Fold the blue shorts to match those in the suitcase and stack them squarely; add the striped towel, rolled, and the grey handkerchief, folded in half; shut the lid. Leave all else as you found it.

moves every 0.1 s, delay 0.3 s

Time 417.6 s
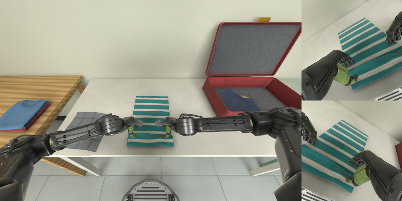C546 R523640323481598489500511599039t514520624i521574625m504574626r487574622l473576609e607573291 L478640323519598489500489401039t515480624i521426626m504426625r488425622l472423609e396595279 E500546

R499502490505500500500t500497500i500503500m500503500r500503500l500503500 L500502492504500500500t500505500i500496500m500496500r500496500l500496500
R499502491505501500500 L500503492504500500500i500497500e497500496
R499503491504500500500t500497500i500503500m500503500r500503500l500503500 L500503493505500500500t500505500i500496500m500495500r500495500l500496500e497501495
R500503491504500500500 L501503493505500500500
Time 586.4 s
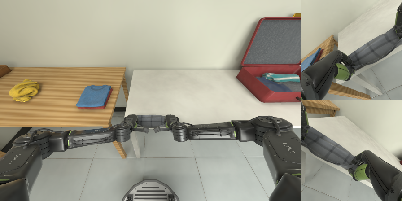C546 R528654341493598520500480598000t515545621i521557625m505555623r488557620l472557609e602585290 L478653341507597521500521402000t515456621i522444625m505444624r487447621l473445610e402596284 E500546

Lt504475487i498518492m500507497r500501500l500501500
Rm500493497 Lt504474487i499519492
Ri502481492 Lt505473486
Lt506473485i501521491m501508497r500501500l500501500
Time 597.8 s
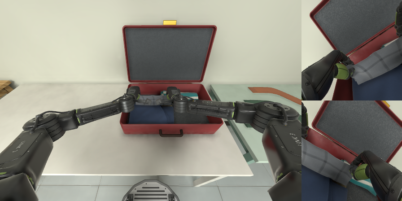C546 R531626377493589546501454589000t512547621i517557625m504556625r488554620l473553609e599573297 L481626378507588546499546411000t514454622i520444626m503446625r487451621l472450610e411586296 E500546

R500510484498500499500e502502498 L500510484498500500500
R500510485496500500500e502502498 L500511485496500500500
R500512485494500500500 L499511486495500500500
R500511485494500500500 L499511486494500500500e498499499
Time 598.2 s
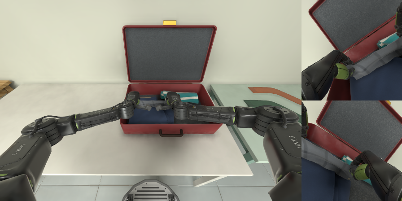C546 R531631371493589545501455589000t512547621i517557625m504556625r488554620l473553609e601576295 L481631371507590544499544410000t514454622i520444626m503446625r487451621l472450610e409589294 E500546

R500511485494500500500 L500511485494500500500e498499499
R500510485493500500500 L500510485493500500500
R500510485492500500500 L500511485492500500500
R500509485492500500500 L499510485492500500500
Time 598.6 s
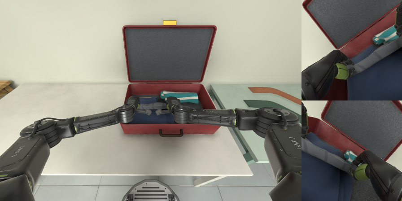C546 R531637364493593536501464593000t512547621i517557625m504556625r488554620l473553609e602577294 L481637364507593536499536407000t514454622i520444626m503446625r487451621l472450610e408590292 E500546

R500509486491500500500 L499509486491500500500
R500507488492500500500 L500506488492500500500
R500504492494500500500 L500503492494500500500
R500501495l500499500 L500501495
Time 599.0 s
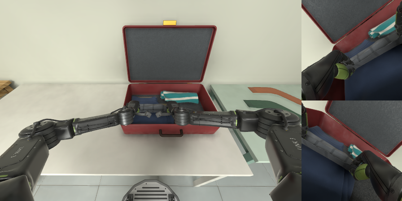C546 R531642357493597524501476597000t512547621i517557625m504556625r488554620l473553609e602577294 L481642358508597524499524403000t514454622i520444626m503446625r487451621l472450610e407591292 E500546

hold
hold
hold
hold
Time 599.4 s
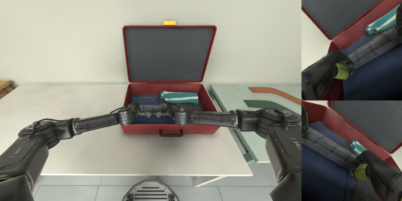C546 R531643355493598519501481598000t512547621i517557625m504556625r488554620l473552609e603577294 L481643355508598519499519402000t514454622i520444626m503446625r487451621l472450610e407591292 E500546

hold
R500499498i502480492 L500499498t505473485
R501499496499500499500t506515493i502485495m500494497r500502501l500503500 L500499496499501501500t504483491i500516493m501505497r500497500l500497500
R501499494497500499500t504499500i503494498m500500499r500504502l500506500 L500499494497501501500t502500499i501505497m501499499r500492500l499492500
R501499494496500500500t503486503i503502500m500505500r500508502l500507500 L500499494496500500500t501511502i500497499m501494500r501492500l500490500
R500499494495500500500t503484503i503505500m501506500r500507501l500509500 L500499494496500500500t500516503i499494499m501491501r500489500l500489500
R499499493495500500500t502485503i502507501m500506501r500505500l500507500 L500500493495500500500t500516503i499493500l501493500
R499499491495500500500t500493501i501505500m500504500r500503500l500506500 L500499492494500500500t500508501m500495500r500493500l500494500
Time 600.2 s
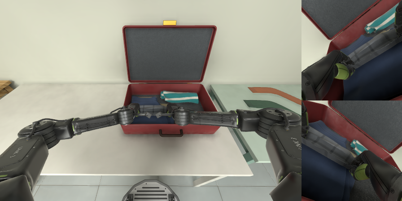C546 R531644353494598516501484599000t513545621i519557625m504557625r488557621l473557609e603576294 L481643354507598516498516401000t515455622i522443626m504445624r487446621l472444609e407590292 E500546

R500498490495500500500t500497500i500504500m500503500r500504500l500505500 L499497491495500500500t500503500i500496500m500497500r500495500l500496500
R500492494r500503500 L499492494e499493503
R500486499500500500500t500498500i500502500m500502500r500502500l500502500 L500486499t500501500m500498500l500498500
R500483502501500500500r500501500l500501500e501488503 L500483501501500500500t500501500
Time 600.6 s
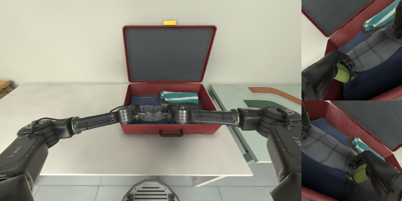C546 R531644350494599510501490600019t515529625i521563626m504563625r487563621l473565609e603575294 L481644351507599509498509400020t515471625i520437625m504436625r487437621l472435610e407589292 E500546

R500482502502500500500i500501500m500502500r500502500l500501500 L500483502502500500500t500502500i501499500r500499500l500498500
R499482502502500500500r500501500l500501500 L500482503502500500500m500499500
R500482503502500500500t500499500i500501500r500501500l500501500 L500481503502500500500i500498500r500498500
R500482504503500500500l500501500 L500482503503500500500t500501500
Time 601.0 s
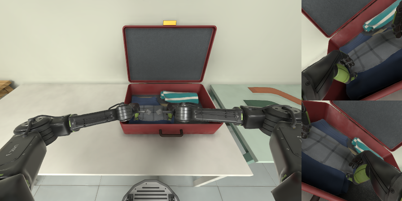C546 R531638350494599508501492600024t515527624i521566625m504566625r487567622l473569609e604571294 L481638350507599508498508400023t515472624i521434625m504434625r487434621l472432609e405586293 E500546

R500482503504500500500t500499500i500501500m500501500r500501500l500501500 L500483503504500500500t500501500m500499500l500499500
R500482503504500500500t500499500i500501500l500501500 L500482504504500500500
R500482504504500500500t500499500i500501500m500501500r500501500l500501500 L500481504504500500500t500501500i500499500m500499500r500499500l500499500
R500482504504500500500t500499500l500501500 L500482504504500500500t500501500e500491504
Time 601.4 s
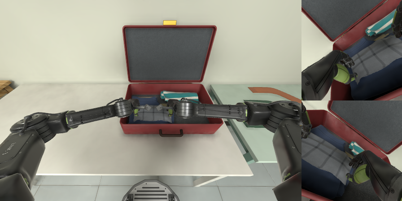C546 R531631351494599512501488599026t515526624i521567625m504567625r487568622l473570609e605568294 L481631352507599512498512401026t515474624i521432625m504433625r487432621l472430609e405584294 E500546

R500483504504500500500t500499500i500501500m500501500r500501500l500501500 L500483503504500500500t500501500m500499500l500499500
R499483504504500500500t500499500l500501500 L501483503504500500500t500501500
R499482504504500500500t500498500i500501500m500501500r500501500l500501500e501491501 L500482505504500500500t500501500i500499500m500499500r500499500l500498500
R500482504504500500500l500501500 L500483505504500500500t500501500
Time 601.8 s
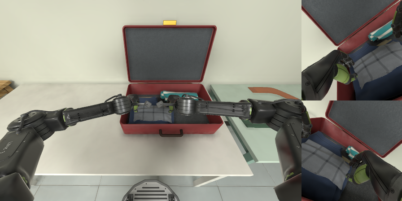C546 R531624353494598518501483598027t515526624i521568625m504568625r487569622l472571609e606566294 L481624354507598517498518402028t515474624i521432625m504432625r487431621l472430609e405581295 E500546

R500483505504500500500i500501500m500501500r500501500l500501500 L500483505504500500500t500502500i500499500m500499500r500499500
R500484505504500500500l500501500 L500483505504500500500
R500485504503500499500 L500484504503500500500
R500490502 L500490502502500500500
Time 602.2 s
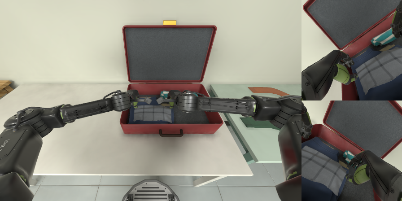C546 R531616356493597524502476597030t515524624i521569626m504569625r487570622l472572609e606563294 L481616357507597524498524403030t515476624i521431625m504431625r487430621l472428609e405578296 E500546

R499496500501500500500
hold
R500499499
hold
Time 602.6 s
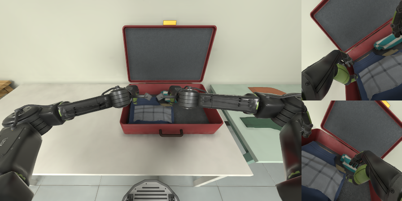C546 R531611358494596527501473596031t515524624i521570626m504570625r487571622l472572609e606561295 L481611359507596527498528404032t515477624i521430625m504430625r487430621l472427609e405577297 E500546

hold
hold
R500498499
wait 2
L500499499
hold
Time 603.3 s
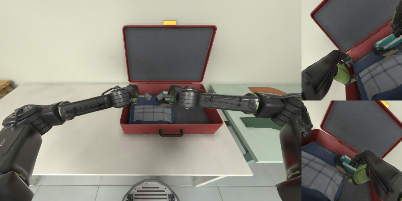C546 R531611358494596528501472596031t515524624i521570626m504570625r487571622l472572609e606561294 L481611359507596527498528404032t515477624i521430625m504430625r487430621l472427609e405577297 E500546

R500497499 L500497499
R500490499e500489500 L500490499e500489501
R500481499e500480500 L500481499e500480501
R500475499e500477500 L500475499e500477500
R500475499e500478500 L500475499e500478500
R500477499e500478500 L500477499e500478500
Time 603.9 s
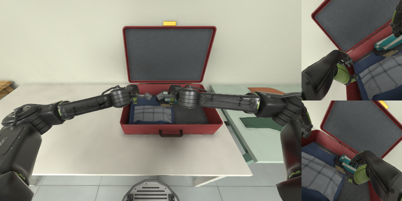C546 R531610358494596528501472596031t515524624i521570626m504570625r487571622l472572609e606560294 L481610359507596528498528404032t515477624i521430625m504430625r487430621l472427609e405576297 E500546

R500482499e499480500 L500482499e500480500
R500490499e499488500 L500490499e500488500
hold
hold
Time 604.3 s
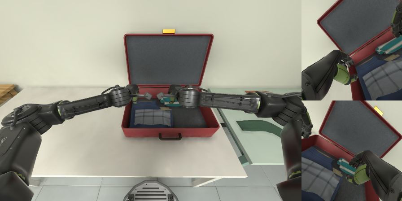C546 R531610358494596528501472596031t515524624i521570626m504570625r487571622l472572609e606561294 L481610359507596528498528404032t515477624i521430625m504430625r487430621l472427609e405576297 E500546

hold
hold
hold
B500500496
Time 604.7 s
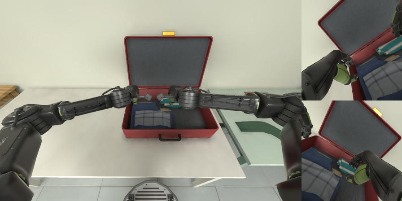C546 R531611358494596528501472596031t515524624i521570626m504570625r487571622l472572609e606561294 L481611359507596527498528404032t515477624i521430625m504430625r487430621l472427609e405576297 E500546

B499500488
B499501477
L500498498 B498502466
B497503456
B497503447
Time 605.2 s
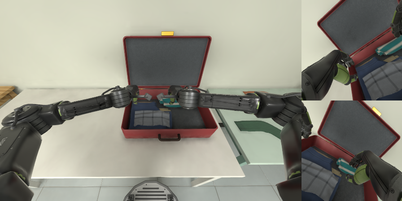C546 R531611358494596528501472596031t515524624i521570626m504570625r487571622l472572609e607561293 L481611359507596527498528404032t515477624i521430625m504430625r487430621l472427609e406576298 E500546

B497503439
B496504432
B495505427
B496505424
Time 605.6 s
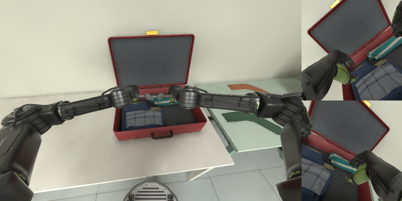C546 R531611358494596528501472596031t515524624i521570626m504570625r487571622l472572609e608561292 L481611359507596528498528404032t515477624i521430625m504430625r487430621l472427609e406576299 E500546

B496504422
B495504422
B495505423
B496505426
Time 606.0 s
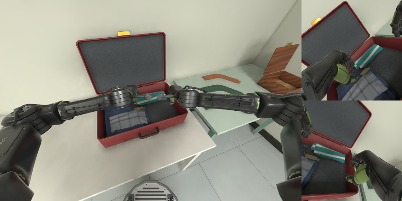C546 R531611358494596528501472596031t515524624i521570626m504570625r487571622l472572609e608561291 L481611359507596528498528404032t515477624i521430625m504430625r487430621l472427609e407576300 E500546

B496504431
B496503437
B497503444
B498503452
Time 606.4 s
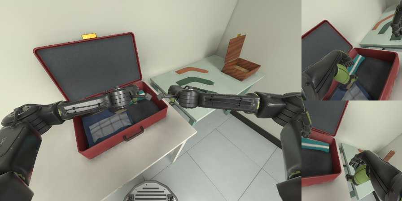C546 R531611358494596528501472596031t515524624i521570626m504570625r487571622l472572609e608561292 L481611359507596527498528404032t515477624i521430625m504430625r487430621l472427609e406576299 E500546

B498502461
B498502472
B499501484
B500500494
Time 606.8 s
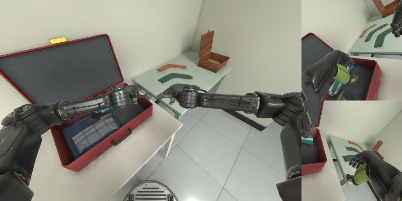C546 R531611358494596528501472596031t515524624i521570626m504570625r487571622l472572609e607561293 L481611359507596527498528404032t515477624i521430625m504430625r487430621l472427609e405576298 E500546

hold
hold
hold
hold
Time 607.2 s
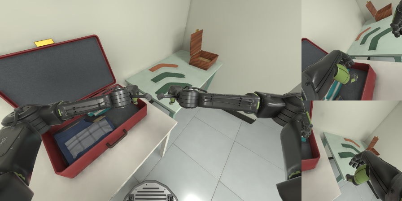C546 R531611358494596528501472596031t515524624i521570626m504570625r487571622l472572609e606561295 L481611359507596528498528404032t515477624i521430625m504430625r487430621l472427609e405576297 E500546

hold
E510496
E535489
E569479
E598470
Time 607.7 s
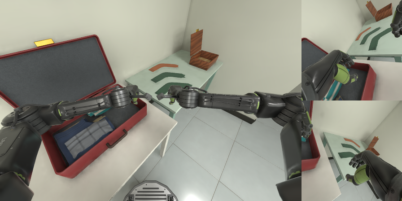C546 R531611358494596528502472596031t515524624i521570626m504570625r487571622l472572609e606561294 L481611359507596527498528404032t515477624i521430625m504430625r487430621l472427609e405576297 E500546

E612466
E606467
E581475
E548485
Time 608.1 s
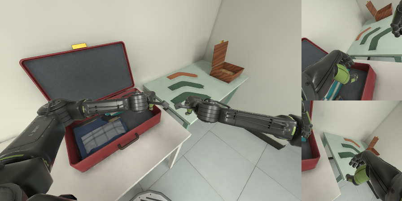C541 R568613343502596528529472591031t515524624i521570626m504570625r487571622l472572609e621563260 L520613358515596524470528409032t515477624i521430625m504430625r487430621l472427609e429578321 E517541

hold
hold
hold
hold
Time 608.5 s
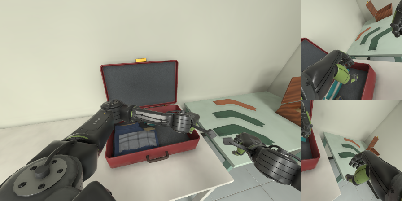C535 R602615314512596526558472577031t515524624i521570626m504570625r487571622l472572609e625565219 L562615345522596518442528423032t515477624i521430625m504430625r487430621l472427609e463580340 E536535

hold
hold
R501500497t500498500i500502500m500502500r500502500l500502500 L494493506501498500500
R503502495501500499500t500495500i500505500m500505500r500505500l500505500 L488486513502496500500i500499500m500499500r500499500l500499500
R504503492502500498500 L482478521503493500500
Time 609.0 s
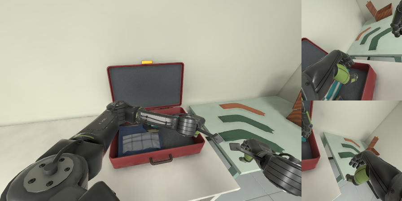C535 R603615313512596526559472576031t515524624i521570626m504570625r487571622l472572609e625565217 L564615344522596518441528424032t515477624i521430625m504430625r487430621l472427609e465581340 E537534

R505504489502500498500t500495500i500505500m500505500r500505500l500505500 L478472527504491500500t500501500i500499500m500499500r500499500
R506505489502500498500t500496500l500504500 L476470530505491499500
R507506489501501498500t500495500i500504500m500504500r500504500l500504500 L476470530505491499500i500499500m500499500r500499500l500499500e482482503
R506505489501501498500t500495500i500504500m500504500r500504500l500504500 L476470530504491500500e485483502
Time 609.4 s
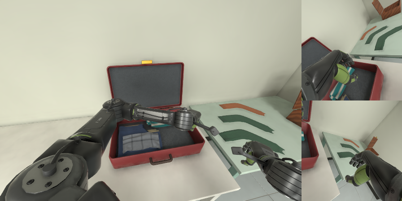C535 R605617310514595528558470575041t515519624i521575626m504575625r487576622l472578609e625567213 L557607353520595524448531420033t515477624i521429625m504429625r487429621l472427609e460577341 E537534

R507505489502500498500t500495500i500505500m500505500r500505500l500504500 L476470530504491500500t500501500i500499500m500499500r500499500l500499500e486486501
R507505489502500498500t500496500i500505500m500505500r500505500l500504500 L476470530505490500500e486487501
R507505489502500498500t500496500i500505500m500505500r500505500l500504500 L476470530505490500500t501502500i500499500m500499500r500499500l500499500
R506505489502500498500t500495500i500504500m500504500r500504500l500504500 L476470529504491500500
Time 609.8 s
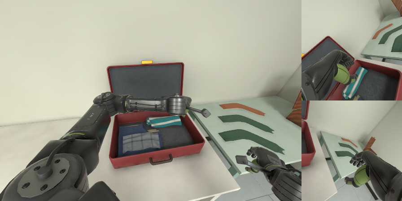C535 R609620306517594530558466574053t515513624i521581626m504581626r487581622l472583609e626568207 L546594366518593532460537416034t514478624i521428625m504428625r487428621l472426609e453570342 E537534

R507505489502500497500t500495500i500504500m500504500r500504500l500504500 L476470529505491500500i500499500m500499500r500499500l501498500
R507505489t501495500i500505500m500505500r500505500l501502500e500500490 L476470530505490499500
R506505490502500498500t501495500i500505500m500505500r500505500l501504499e500500490 L477470530505490499500t500501500i500499500m500499500r500499500l500499500
R507505490502501498500t500495500i500505500m500505500r500505500l500504498 L476470530505491500500
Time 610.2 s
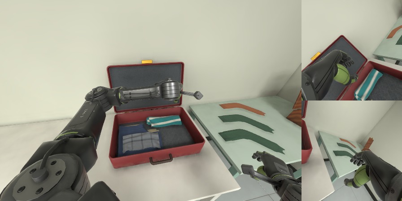C535 R612622301520592532557462573064t514507624i521586626m504586626r487587622l472590609e627570202 L536581380512590541472543414037t515479624i521427625m504427625r487427621l472425610e447564342 E537534

R507506489502501498500t500494500i500505500m500505500r500505500l500505498 L476470530505491500500i500499500m500499500r500499500l500499500
R507505489502500498500t500495500i500504500m500505500r500504500l499506498 L477470529505491500500
R507505489502500498500t500494500i500505500m500505500r500505500l499507497 L477470529505490500500t500501500i500499500m500499500r500499500
R507505489502500497500i500504500m500504500r500504500 L476470530505490499500
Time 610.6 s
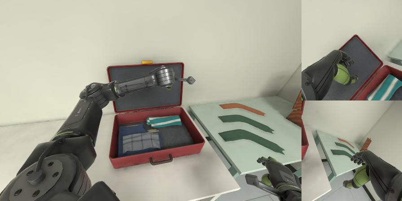C535 R615625297523591535556458572077t515501624i521593626m504593626r487594622l473592608e627571197 L525568394507587548485549414039t515480624i521426625m504426625r487426621l472424610e445560341 E537534

R507505489t500495500i500505500m500506500r500506500l500505498 L477470530505491499500t500501500i500499500m500499500r500499500l500499500e502487500
R507505489501500498500i500504500 L476469530505491500500t500501500
R506505489502500498500t500495499i500505499m500506500r500506500l500504498 L476469529505491500500t500501500i500499500m500499500
R506505489502501498500 L477470529505491499500t500501500
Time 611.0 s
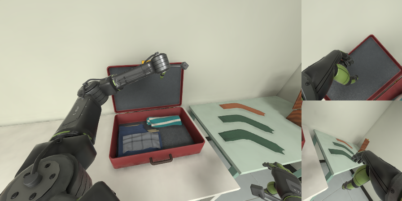C535 R618627293526589537554455571088t515495624i521599626m504598626r487599622l472599605e626572193 L516557406501584554496554416040t515481624i521425625m504425625r487425621l473423610e444558342 E537534

R507506489502501498500t500496499i500503499m500504500r500504500l500504498 L478471529505491499500t500501500r500499500l500499500
R506505491502500498500 L482476523504492500500
R504503494 L487483515503495500500
R502501496 L493490507502497500500
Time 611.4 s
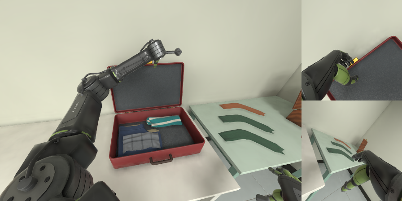C535 R621630289529588539553452569096t515489624i522604625m504605626r487606622l472603603e626573187 L505544420494581558508559419042t515482624i521424625m504424626r487424621l473422610e446552342 E537534

L497496502
hold
hold
hold
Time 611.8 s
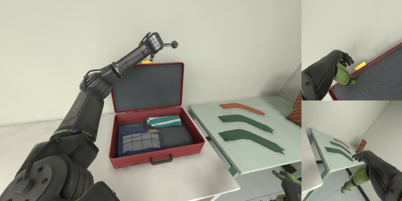C535 R623631287530587540553450569096t515487623i522606624m504607626r487607622l472604602e625574184 L501538426489579560513561422043t515482624i521424625m504424626r487423621l473421610e449549342 E537534

hold
hold
L500499498
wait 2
L499501502t500501500i500499500m500499500r500499500l500499500
L498504507501500500500t500503500i500497500m500497500r500497500l500497500
L498507512
L497510516501500500500t500504500i500496500m500496500r501496500l500497500
